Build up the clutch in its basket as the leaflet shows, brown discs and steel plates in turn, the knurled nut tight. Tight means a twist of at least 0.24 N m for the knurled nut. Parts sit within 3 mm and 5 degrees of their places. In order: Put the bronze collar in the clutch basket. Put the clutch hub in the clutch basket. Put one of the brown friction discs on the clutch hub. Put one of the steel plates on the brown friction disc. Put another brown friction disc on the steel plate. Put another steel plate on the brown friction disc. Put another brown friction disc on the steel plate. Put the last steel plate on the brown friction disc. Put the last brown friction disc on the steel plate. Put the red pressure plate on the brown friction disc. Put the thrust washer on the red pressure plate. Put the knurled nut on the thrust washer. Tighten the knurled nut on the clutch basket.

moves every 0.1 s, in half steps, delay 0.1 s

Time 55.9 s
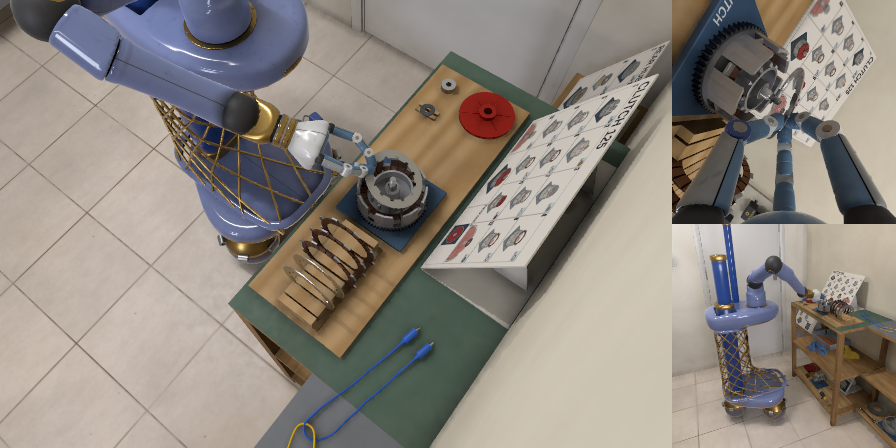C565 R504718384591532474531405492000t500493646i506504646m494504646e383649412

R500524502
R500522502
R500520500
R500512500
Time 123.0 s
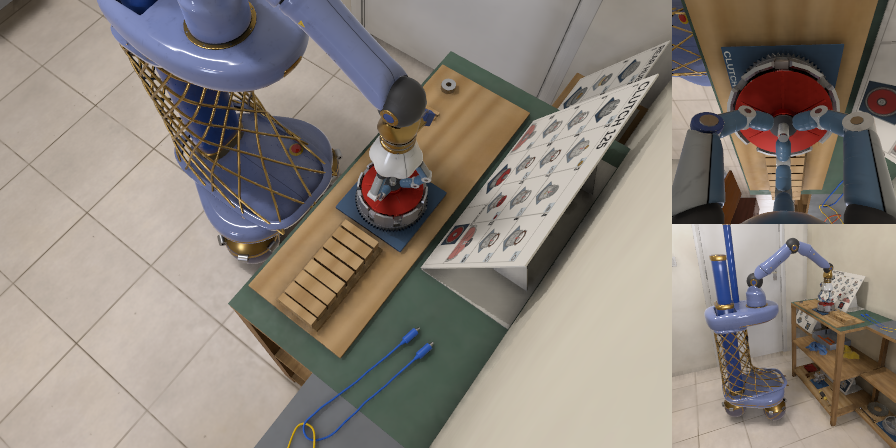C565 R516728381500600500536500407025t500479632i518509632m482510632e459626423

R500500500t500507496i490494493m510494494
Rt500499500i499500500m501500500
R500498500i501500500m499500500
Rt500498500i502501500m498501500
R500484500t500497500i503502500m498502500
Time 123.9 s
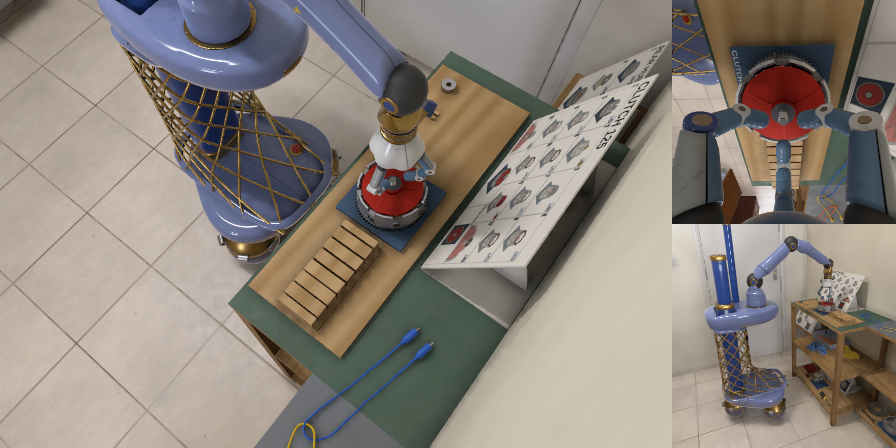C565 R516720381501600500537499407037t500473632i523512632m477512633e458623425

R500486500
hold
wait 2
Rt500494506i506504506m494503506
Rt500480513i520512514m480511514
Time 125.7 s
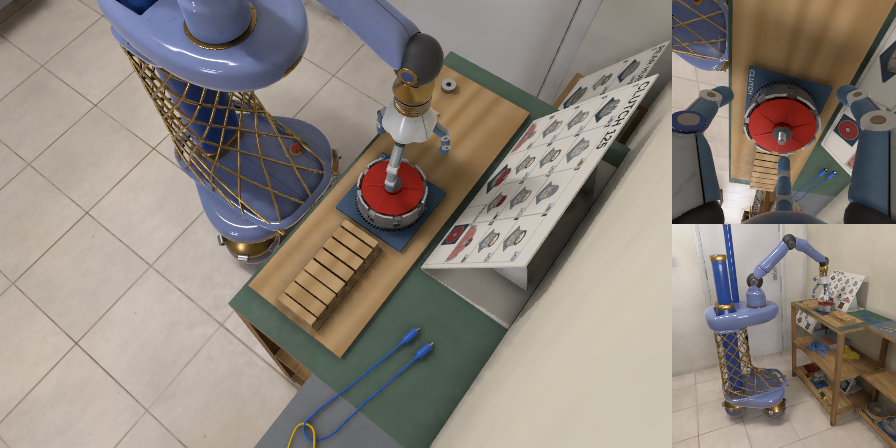C565 R523718394500600500564500423124t500432647i561535647m439535647e459620430

R537504572500448500500t500504500i491495500m509495500
R537504572500450500500t500505500i490494500m510494500
R537504574502450500500t500507500i489494500m510494500e515504505
R537504574502448500500t500508500i490494500m510494500
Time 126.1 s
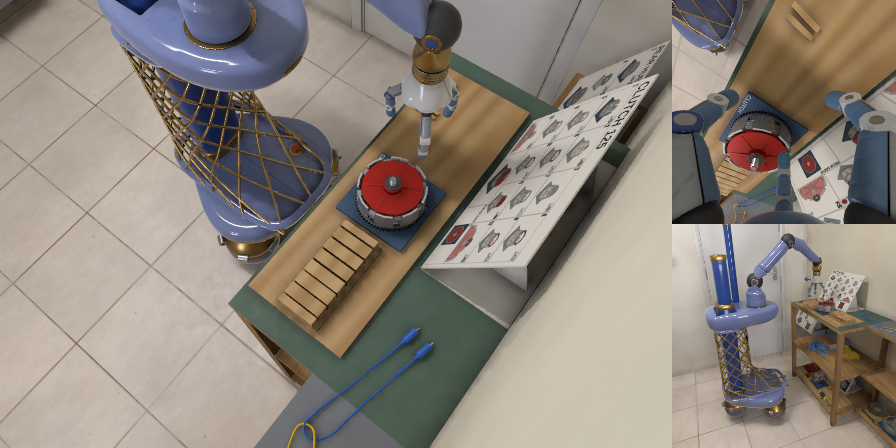C565 R531719410500600499588500453104t500438647i550529647m449529647e463619434

R537506572500450500500t500508500i490494500m510494500
R537504572500450500500t500508500i490494500m510494500
R535504572502450500500t500508500i490494500m510494500
R537506572502450500500t500508500i489494500m511494500
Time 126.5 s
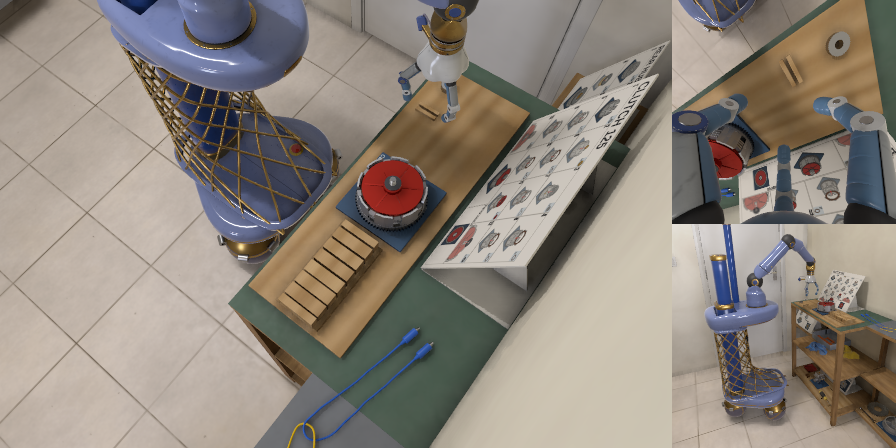C565 R539720427500600499600500491078t500447646i538522647m461522647e467620436

R537510572500452500500t500511500i490494500m511494500
R534516567500458498500t500512500i495497500m505497500
R528530556500468498500t500512500i496498500m504497500
R521544544500480500500t500511500
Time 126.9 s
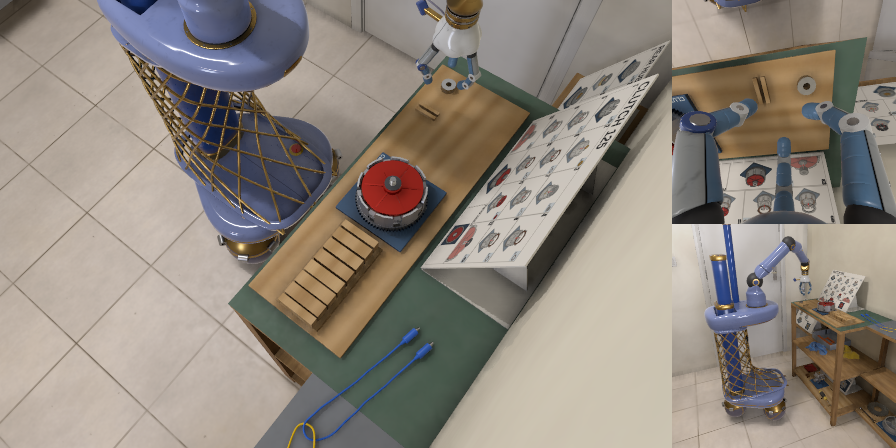C565 R547723443500600500596500528053t500460646i527516647m473516647e474624439

R516546530t500507498i488493496m513493496e527528500
R508538518t500501500i499499500m501500500
R504520509t500502500i497498499m503499499
Rt500501501i505503501m495503501
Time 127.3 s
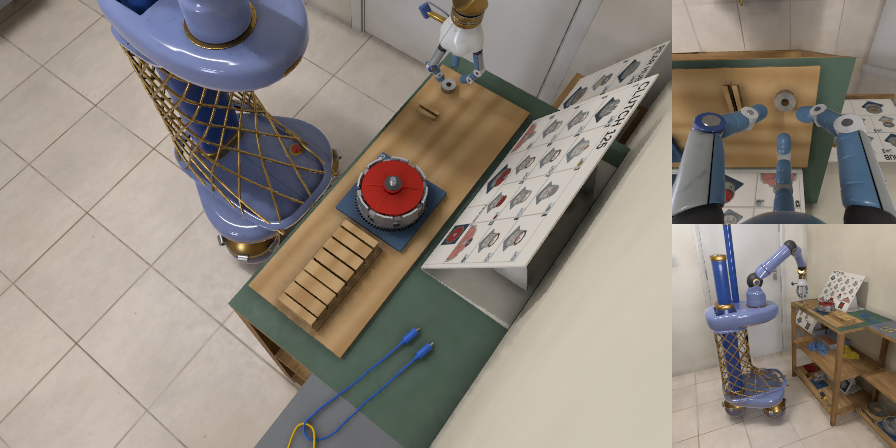C565 R550733450500600500593501537037t500469646i521512645m479512646e481630440

R498500500m497502501
R498500500i503502501
hold
hold
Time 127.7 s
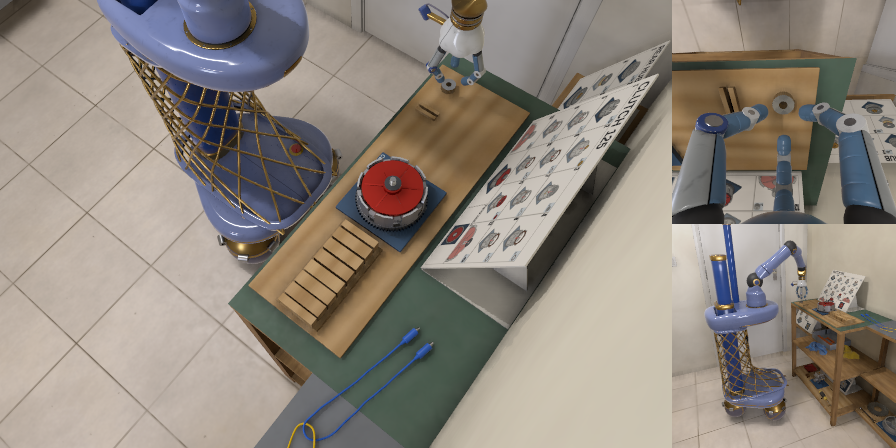C565 R551733450500600500593500536042t500471646i525515647m475514647e481630440

hold
R493522503500498500500
R488544506
R493546505
R498538502
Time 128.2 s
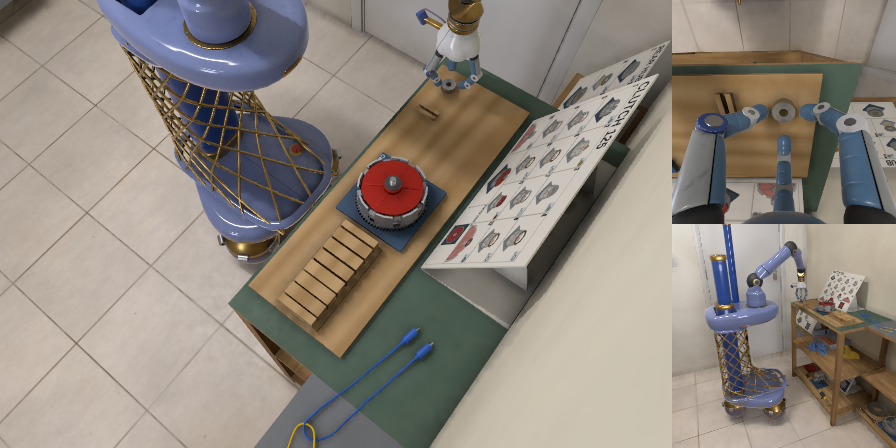C565 R549738451500600500593500537042t500471646i525515647m475515647e482631439

R498522500
hold
hold
R500500500t500505500i495497500m505497500
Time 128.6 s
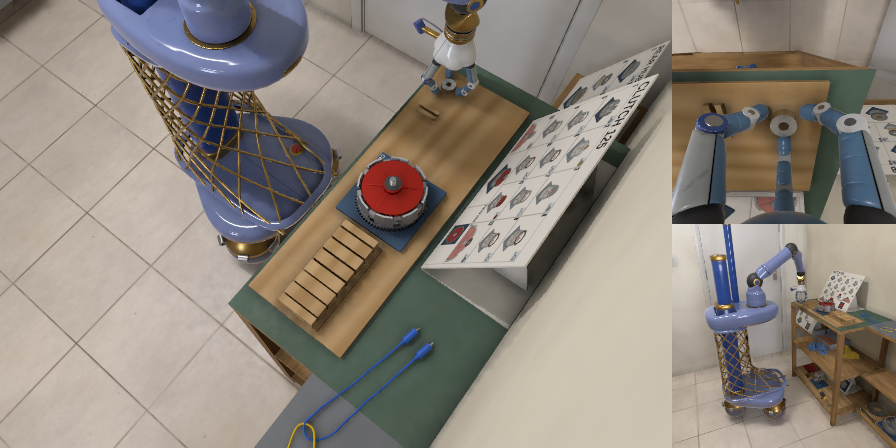C565 R549743451500600500593500537042t500471646i525515647m475514647e484634439

Rt500511500i491494500m509494500
Rt500504499i494496498m506496498
Rt500513494i482489491m518489490
Rt500523486i471483479m530482478
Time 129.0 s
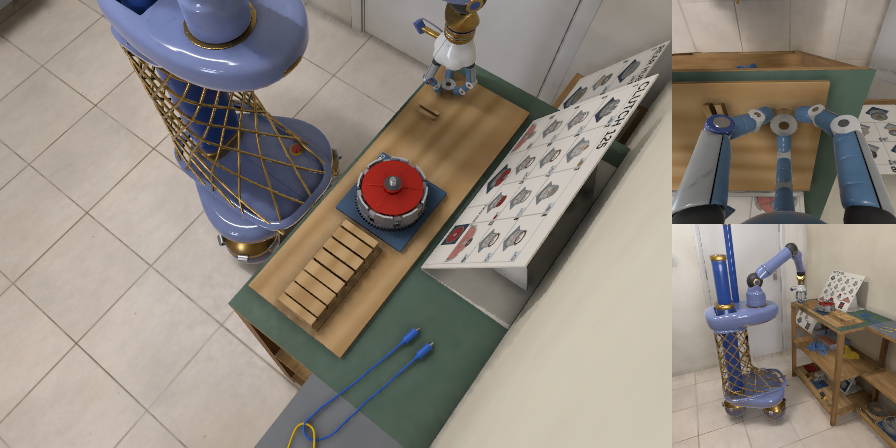C565 R549743451500600500593500537030t500477647i520511647m480512647e484633439

Rt500530482i465481473m536480472
R500486500t500524487i471485480m529483480
R500460498t500520491i475488485m524485485
R496442491500488500500m523484485
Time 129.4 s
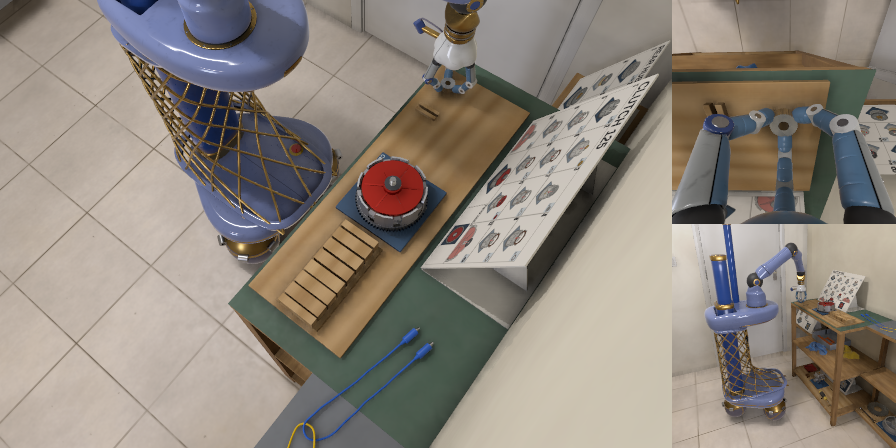C565 R549742451500600500593500537025t500479645i519509645m484511645e483633439

R489436477500468500500t500521489i472487482m525483483
R483448465502452500500t500524487i469485479m528481479
R479468458502442500500t500527484i466483475m532479475e465496463
R478480454500438502500t500528483i465482473m533479473e468504460
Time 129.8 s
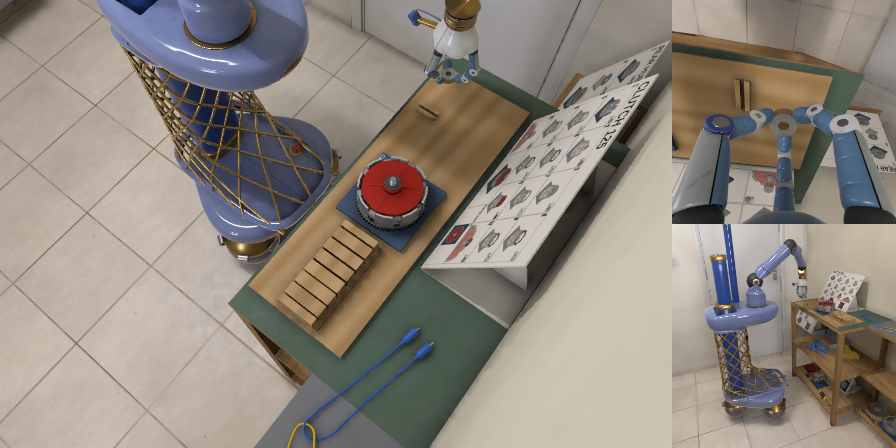C565 R547730447500600500583500556025t500479645i518509645m483511645e476627437

R478484454500438502500
R478484454500436502500
R480484454500436500500
R480484454502436500500
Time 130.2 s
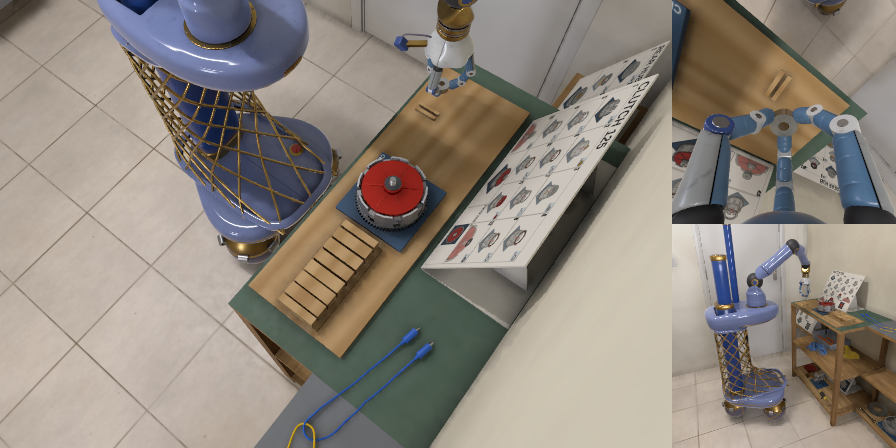C565 R541725435500600500541500591025t500480645i518509645m483511645e467628427

R478484454502436502500
R478484454500438500500
R477484456500438500500m532478473
R478484454500436502500e468514470
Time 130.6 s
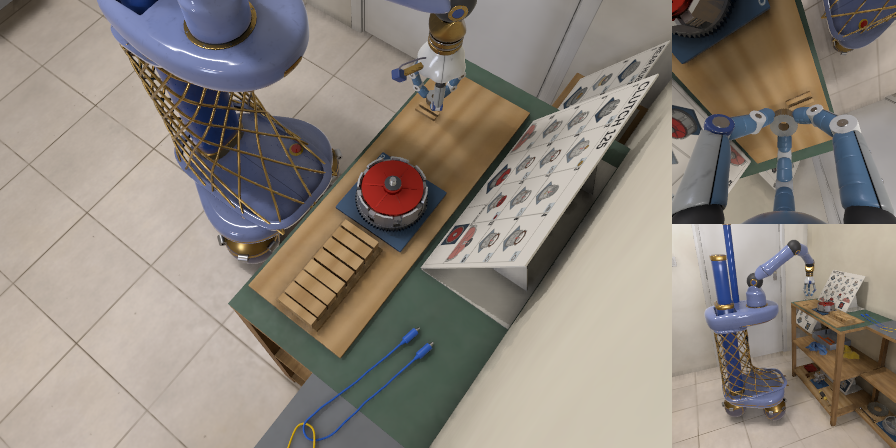C565 R537722426500600500498500600025t500480645i518509645m483511645e462629422

R477484450500436502500
R471484438500440500500
R463486426500444500500
R458490415500454500500
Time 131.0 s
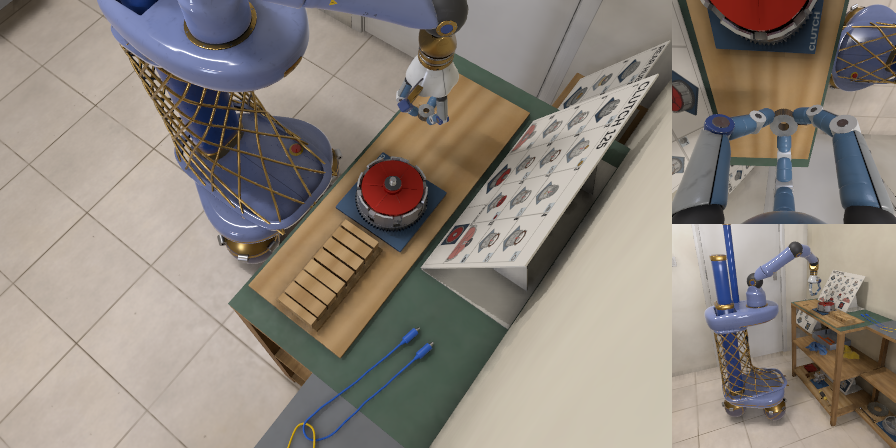C565 R532718414500600500452500588025t500479645i518509645m483510645e454632416

R457494410500472500500
R457496410500484502500e465522474
R458500413
R466502425
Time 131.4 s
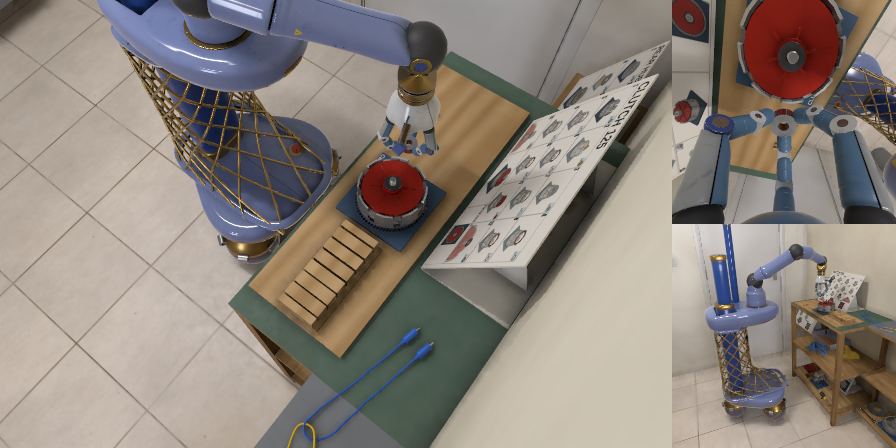C565 R522717394500600500431500573025t500479645i518509645m483510645e445635410

R474500445
R483500465
R493500486
Ri465483473m532477473
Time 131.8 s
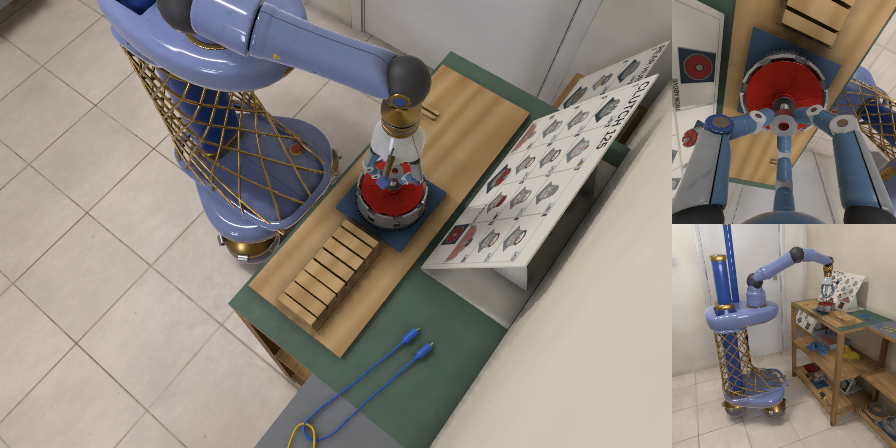C565 R516717381500600500431500573025t500479645i518509645m483510645e441638407

hold
hold
hold
Ri467479473m537485473
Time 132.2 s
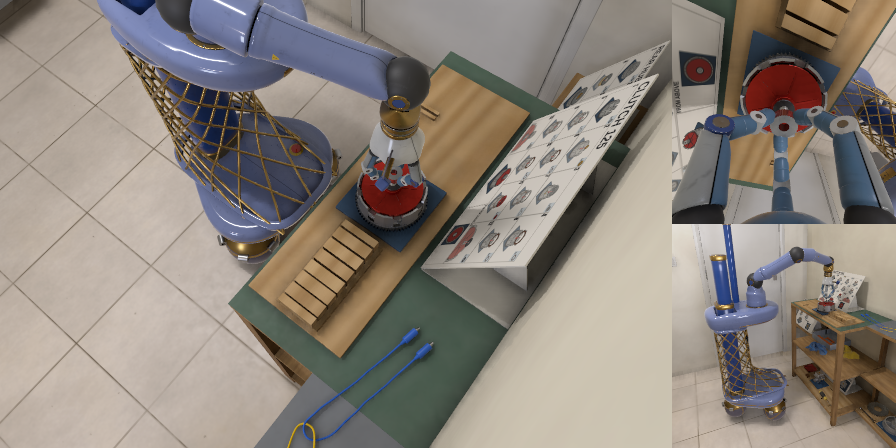C565 R516717381500600500431500573025t500480644i516512645m479504645e441638407

Ri471476474m540489473
Rt500523486i474469474m539499477
Rt500513492i477465473m524505488
Rt500507498i486484487m522503491
